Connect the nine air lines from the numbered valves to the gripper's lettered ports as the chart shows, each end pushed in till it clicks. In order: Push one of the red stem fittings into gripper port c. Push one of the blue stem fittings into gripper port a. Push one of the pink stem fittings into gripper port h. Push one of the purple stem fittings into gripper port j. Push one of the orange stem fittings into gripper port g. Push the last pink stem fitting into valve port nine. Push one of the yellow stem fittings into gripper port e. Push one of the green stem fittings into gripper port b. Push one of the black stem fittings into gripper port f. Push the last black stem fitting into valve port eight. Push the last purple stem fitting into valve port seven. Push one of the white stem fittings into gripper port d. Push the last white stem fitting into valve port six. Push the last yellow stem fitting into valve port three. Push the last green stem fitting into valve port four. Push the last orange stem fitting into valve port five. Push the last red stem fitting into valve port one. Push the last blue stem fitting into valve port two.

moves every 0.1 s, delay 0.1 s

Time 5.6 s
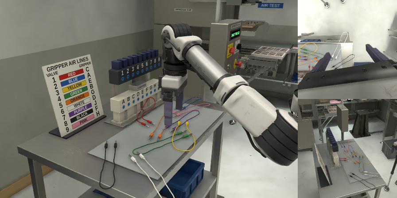C520 R514581439501600500467501406110e563563375

hold
R500500501
R501501505502500500500
R502502512504501500500e499499501
R503504520506502499500e499499501
R504504528509502499500e499497502
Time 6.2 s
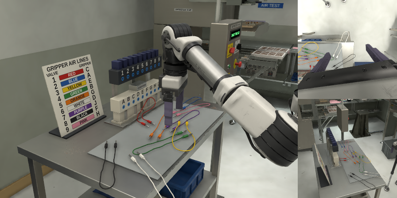C520 R514582441501600503466503406110e563563375

R507505536512502498500e499498502
R510504543515502497500e498498503
R513504549517501496500e498498503
R517502555520500494500e497499503
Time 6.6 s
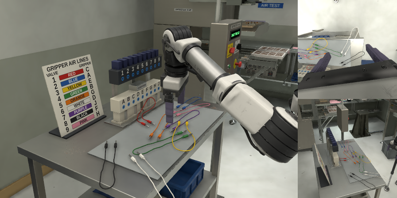C520 R517584455504598518464518408110e562562376

R521499560522499492500e497497504
R524494564524498490500e497497504
R527490566525496488500e497497504
R528485566526494485500e496497505
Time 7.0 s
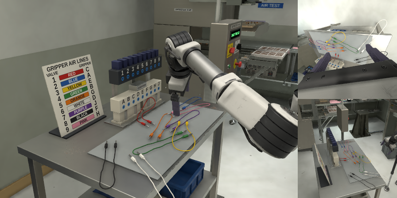C520 R524583478512589545468546417110e560560378

R528481564526492482500e496497505
R525477560526490480500e496498505
R521474557525487478500e496498505
R515472552524484475500e497497505
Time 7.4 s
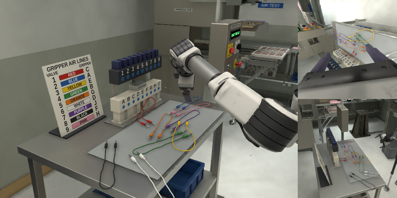C520 R535576503523564573491576436110e559558380

R508472546522482473500e496497506
R500475540520481472500e496498506
R493479534517479472500e496497506
R485486528515477472500e496497506
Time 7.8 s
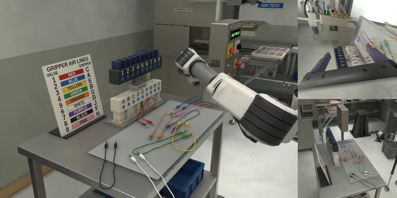C520 R538566522520531593532588464110e557556383

R479492521512476472500e497497504
R475501515510476473500e496498506
R473508510508476474500
R471515504505476476500
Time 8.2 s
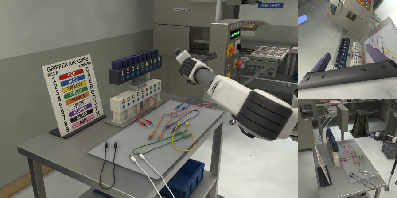C520 R531563531497511599570572494110e556555385

R472520499503477478500e498497505
R475523495501479480500e498498504
R478525492500480482500
R481524491499482485500
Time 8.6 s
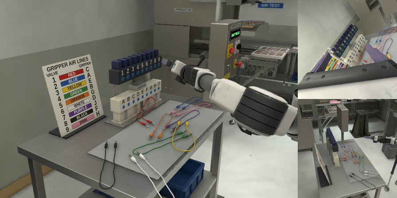C520 R520570532469511594586547523110e555554388

R485523490499484487500e498498505
R488521490498487490500e498499503
R491517491498489492500
R494512493499492494500
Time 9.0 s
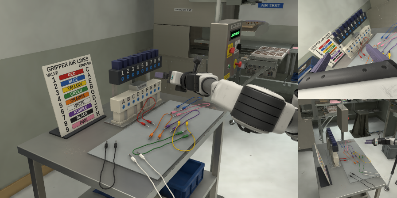C520 R513579528452520585586531541110e554553389

R497508496
R498503498499498499500
hold
hold
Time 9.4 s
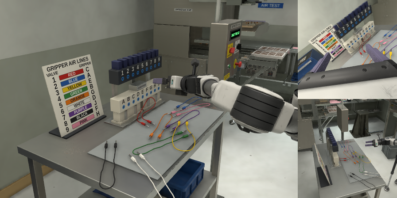C520 R512583525447524581584527547110e554553389

hold
hold
B500499500
B501496500
B503491500
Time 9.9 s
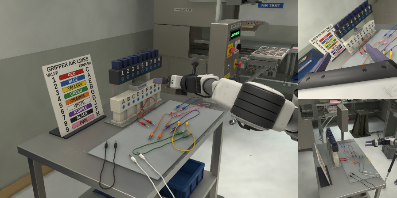C520 R512583526446524581584527548110e554552390

R500501501 B505485500
B507479500
B508474500
B509469500
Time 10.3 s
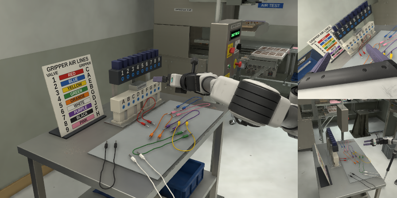C520 R512583532446524581584527548110e554552395

B510465500
B512462500
B513459500
B513456500
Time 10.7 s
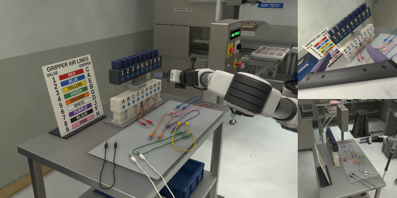C520 R513583547446524581584527547110e555552409

B514455500
B514454500
B514454500
B514454500
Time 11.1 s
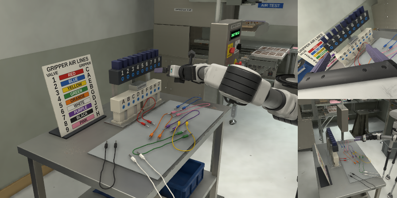C520 R514583566446524581584527547110e556552428

B514455499
B513456499
B512459500
B512462500
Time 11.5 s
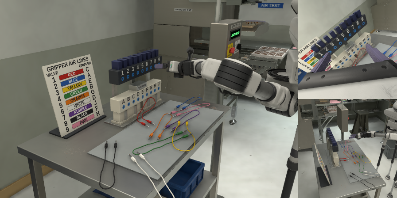C520 R515583585446524581584527547110e556552447

B511466500
B509470500
B507475500
B506480500
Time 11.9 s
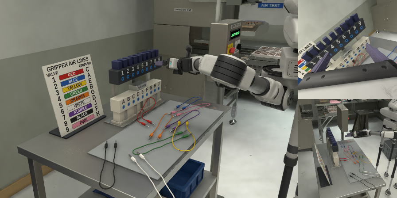C520 R515583599446524581584527547110e557552462

B505485500
B503491500
hold
hold
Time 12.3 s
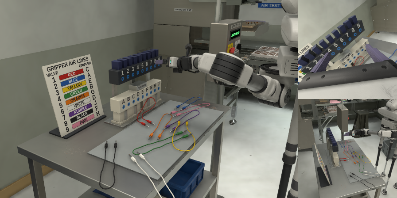C520 R515583605446524581584527547110e557552469

hold
R500500500
hold
hold
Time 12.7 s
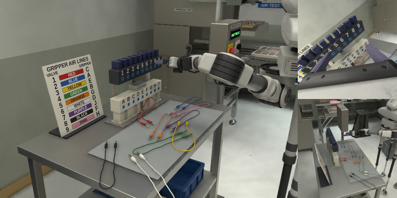C520 R516583604446524581584527547110e557552468

hold
R496502498504496492460e493516498
R492505496508491483460e488527497
R488509494513485473460e485532499
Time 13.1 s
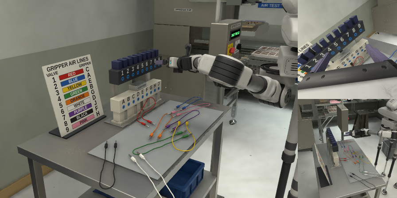C520 R515583604445525580584520551110e557553468

R486512493517482468500e486530502
R485515491519479465460e485535503
R484516490520478465460e486535505
R484517490520476466460e485537508
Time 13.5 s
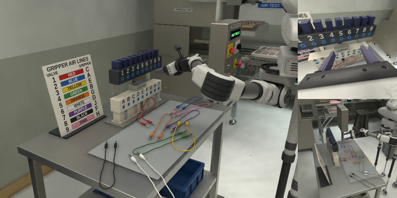C520 R510589601439533572566472570072e551567468

R484518490520475467460e486536509
R485518489521474467467e488534510
R485519488521473468500
R485519488521472469500
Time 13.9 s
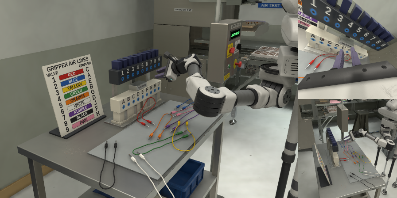C520 R504596597433544560517431570017e546581471

R487520488521471470500
R487521488521469472500
R488520488521468473500
R489521487521467474500
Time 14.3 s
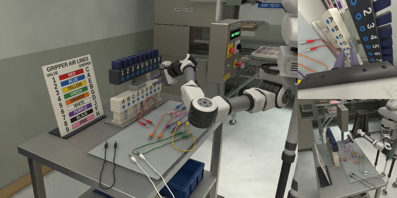C520 R499604592431556546462418543017e542594477

R490521486520466475500e495523516
R491521487519464477500e494514517
R492520487519463478500e495511515
R493520487519462480500e496515516
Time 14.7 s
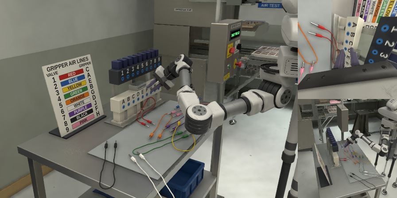C520 R495612587433568530427432493017e540603483

R494520486518461481500e497519517
R496520487517460483500e497519519
R497519487516459484500e495501515
R498518488515458486500e494480505
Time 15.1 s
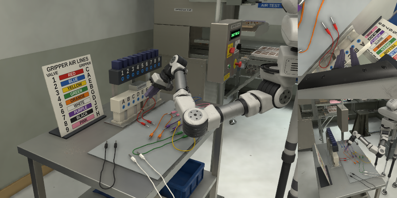C520 R493620581440579513432459439017e539610490

R499517488514457487500e493464502
R500515489513457489500e494460502
R501515489512456491500e495459504
R502513490511455492500e496458507
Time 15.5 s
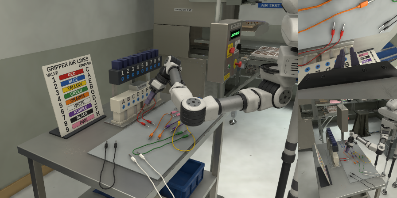C520 R493627576450587495476481405017e536599492

R503512491510454494500e497457511
R504510492508454496500e498460514
R504510492507454497500e499464517
R505508494505454498500e499469521
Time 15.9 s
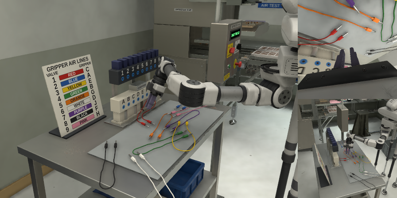C520 R494631572464591478537493407017e535583496

R505506495504454500500e500471522
R506504496502455502500e500478522
R505503497501457503500e499488521
R505502498499465503500e500489519
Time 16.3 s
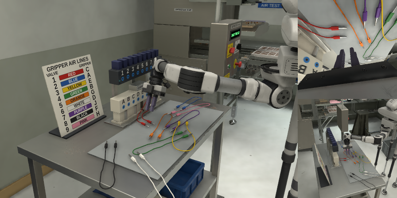C520 R496634570481592465585497447017e535571504

R503501500499475503500e501489515
R502499500499487502500
R501499500500495501500
hold
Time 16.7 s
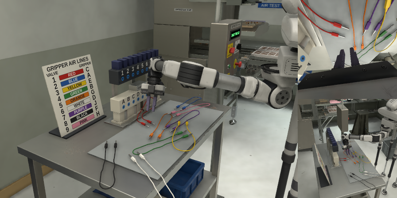C520 R497634570489590459597500475017e535568510

hold
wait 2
R497501501506495498500
R495502503512489497505
R492504504519482497500
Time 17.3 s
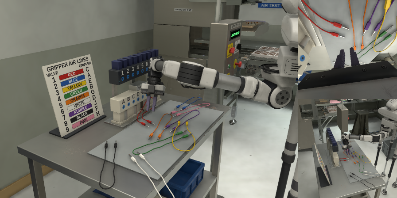C520 R497634570490592461597500477017e535568509

R491507507523479498508e501515473
R489509507525477499500e503517468
R489510508525477501500
R491511506519482502500
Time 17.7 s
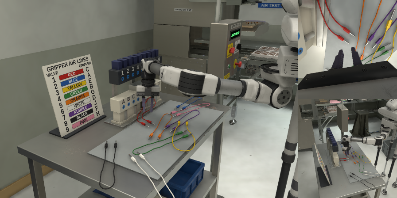C520 R493636573500599488600501504025e535574500

R493510504513487502500
R496510505509491502500e503508487
R498512507509492502503e506473494
R497514505508492502500e510443504
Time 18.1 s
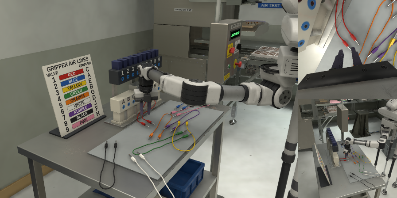C520 R490641575498600508597500525025e536581491

R495518502505492502500e510444512
R495519500503493501500e506465515
R497513500e502484510
R499504500
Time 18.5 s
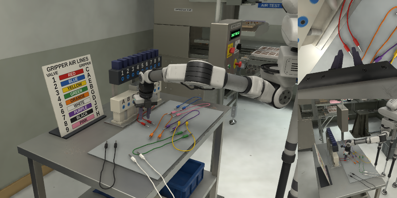C520 R489648576494599516594500535028e539562495

hold
hold
hold
hold
R499505500
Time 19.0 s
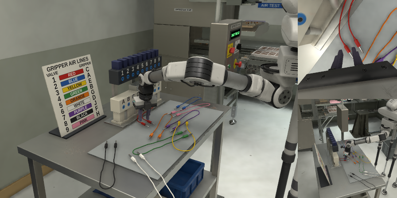C520 R488649576494599516593500536028e540561495

R499511501
R499515501
R499514501e497506504
R499512500e498503504
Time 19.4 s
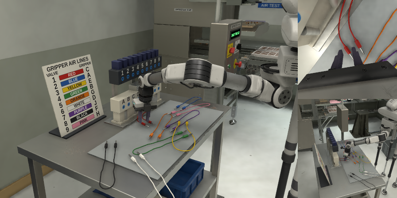C520 R488652576494599516593500536028e539563496

R499510501e499501504
R500507500
hold
hold
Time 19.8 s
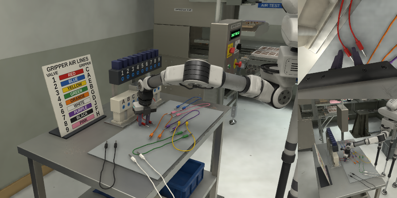C520 R488656576494599516593500536028e538564497

R500502500500500500472
hold
hold
hold
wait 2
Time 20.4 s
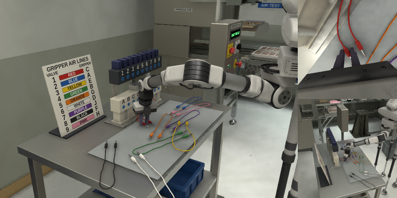C520 R488656576494598516593500536013e538564497

hold
hold
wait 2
R496490495500504500500
R493479489500509500500
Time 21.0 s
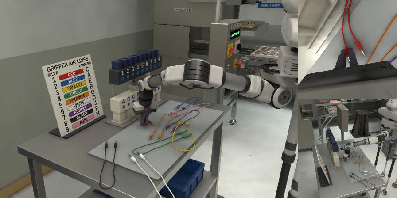C520 R488656577494598516593500536011e538564497

R489479483500519500500
R488489479500528501500e501510486
R485498477500535501500e498517489
R484500476499537501500e497518493
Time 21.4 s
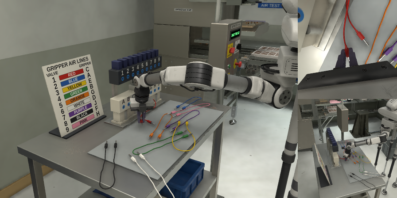C520 R485649571498598517599500513011e539565492

R484500476499537500500e496519497
R485500476499537500500e497516499
R485500477500537501500e496515501
R485501477500538501500e496514504
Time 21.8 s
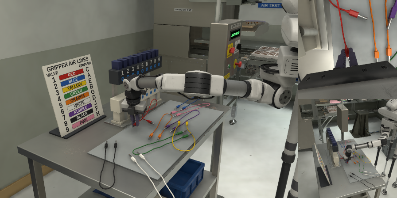C520 R478649561507598516593500463011e538572490

R484501476499538501500
R485501477499537501500
R486503478499535501500
R488506480499530500500
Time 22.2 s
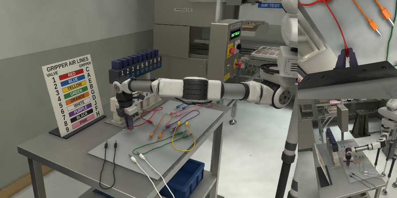C520 R472649552513598511562500422011e536578492

R491513487499521500500e496508510
R495518494500512500514
R498514498500505501512
hold
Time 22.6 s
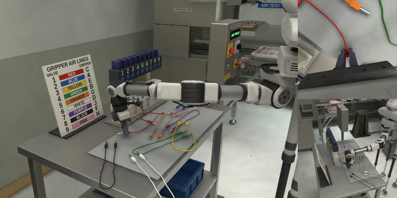C520 R469654546517598506535500406011e535582495

R500500499
R500500499
hold
hold
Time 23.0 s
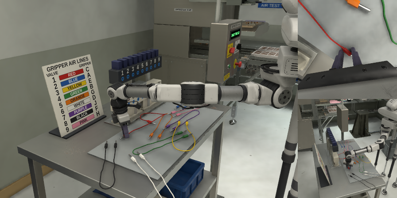C520 R469655546516599506534500406025e535583495

hold
hold
hold
R499501500
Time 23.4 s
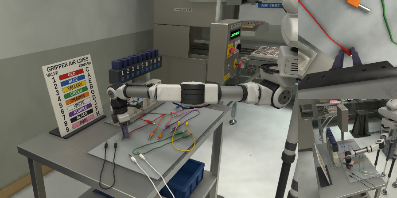C520 R469655546516599506534500406025e535583495

hold
hold
R500501500
R500501500500500500497
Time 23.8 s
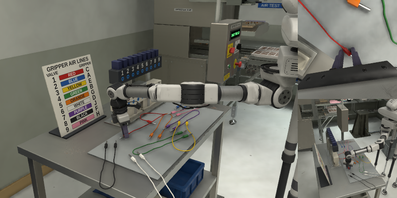C520 R468655546516599506534500406024e535583495

R500500500500500500490
R500500500500500500490
R500500500500500500507
hold
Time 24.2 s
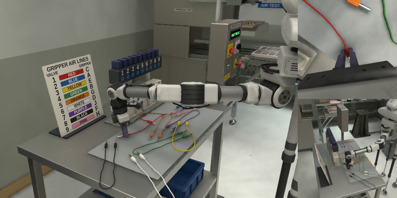C520 R468656546516599506534500406014e535583495

hold
hold
hold
hold
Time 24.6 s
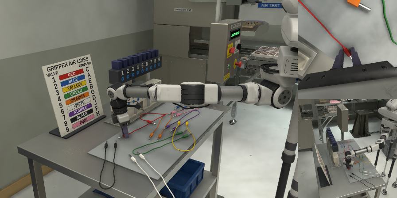C520 R468656546516599506534500406023e535583495

hold
hold
hold
hold
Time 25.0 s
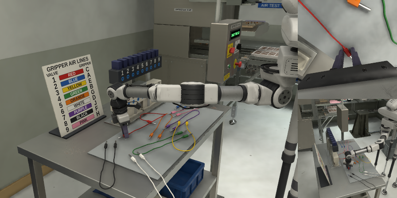C520 R468656546516599506534500406023e535583495

hold
R500487500
R501473501500499500500
R504462505499494500500
